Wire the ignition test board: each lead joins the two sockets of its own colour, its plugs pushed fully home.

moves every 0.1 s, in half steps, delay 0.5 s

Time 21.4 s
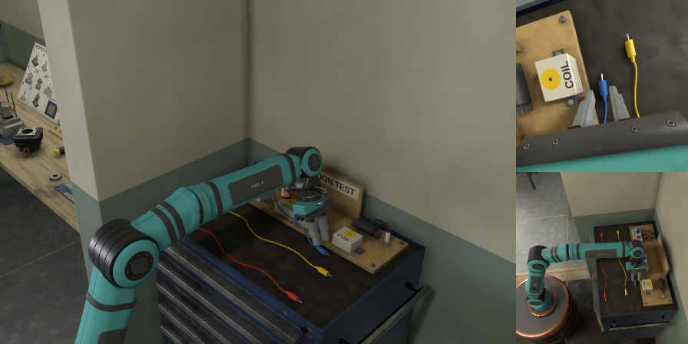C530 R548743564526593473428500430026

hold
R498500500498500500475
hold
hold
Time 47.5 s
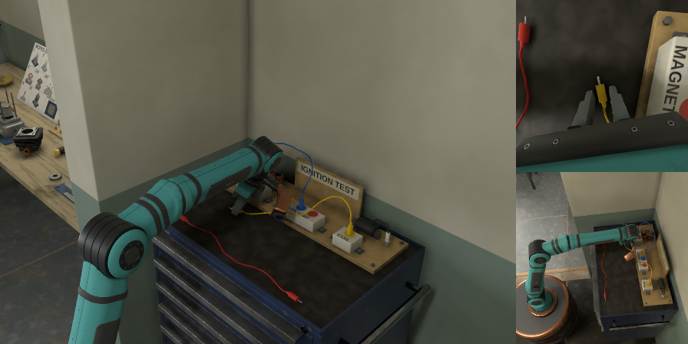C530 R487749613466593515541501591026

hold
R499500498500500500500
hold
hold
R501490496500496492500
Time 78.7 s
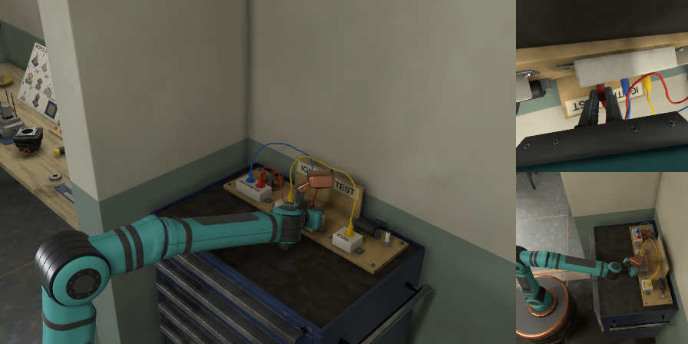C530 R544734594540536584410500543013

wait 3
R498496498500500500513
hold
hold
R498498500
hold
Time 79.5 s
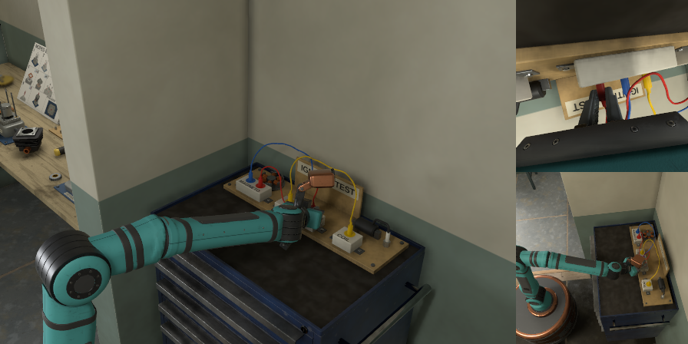C530 R544734594540536584410500543013

hold
R490490486
R482480470498502500500
R469462452492506504500
R457450442484510508500
R436438436478514512500
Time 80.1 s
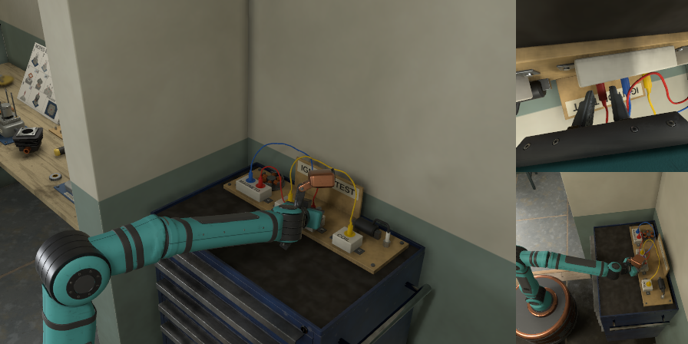C530 R544733594540537584410500543026

R420432434472516516500
R409432439470518516500
R411436444470518517500
R422448455475518515500
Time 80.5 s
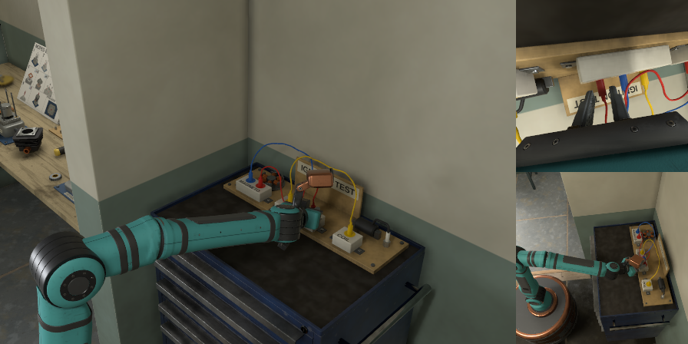C530 R543732592540537584410500543026

R440458463479514511500
R462474474486510507500
R481486485
hold
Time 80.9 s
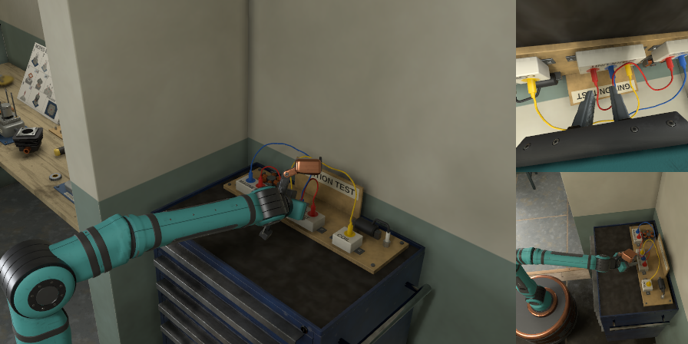C530 R531721581543551574413499550026

hold
hold
hold
hold
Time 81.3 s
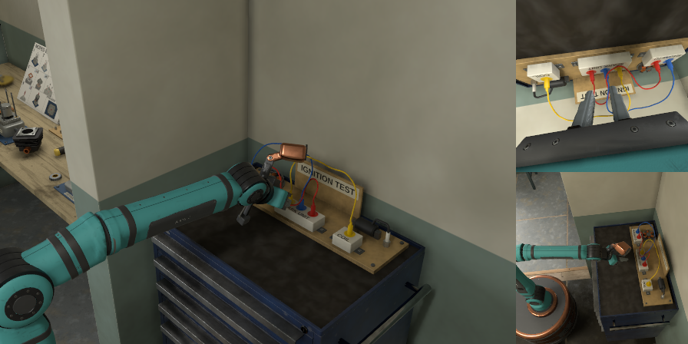C530 R520714574544563564418500557026

hold
hold
hold
hold
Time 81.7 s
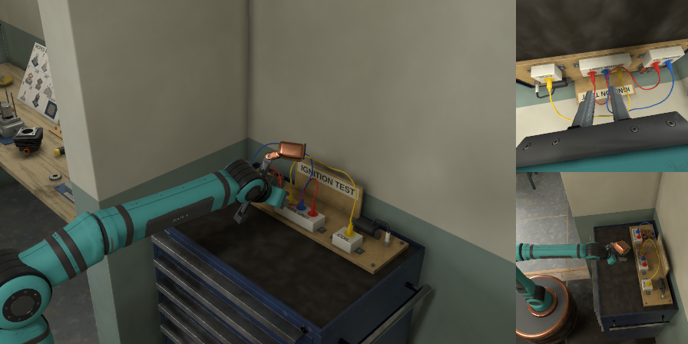C530 R519714574545564562419500558026

hold
hold
hold
hold
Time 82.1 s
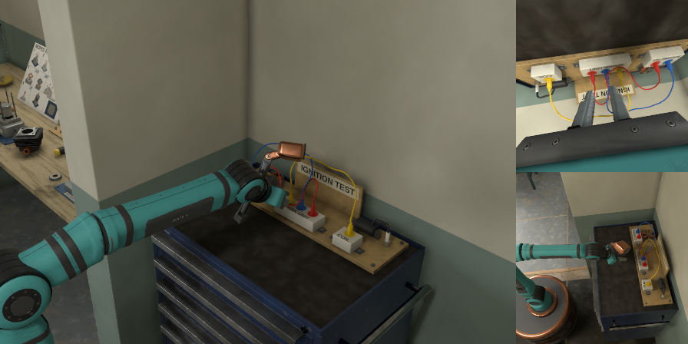C530 R519714574545564562419500558026

hold
hold
hold
hold
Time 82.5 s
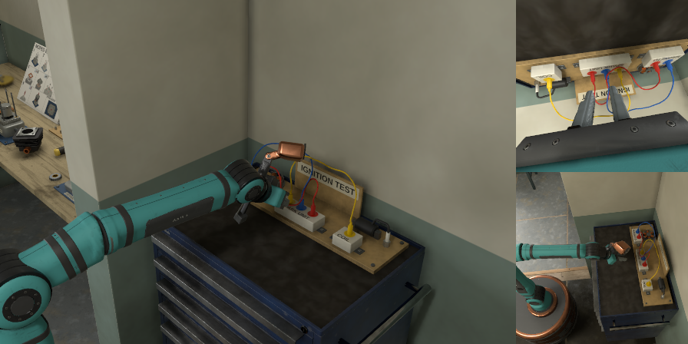C530 R519714574545564562419500558026

done
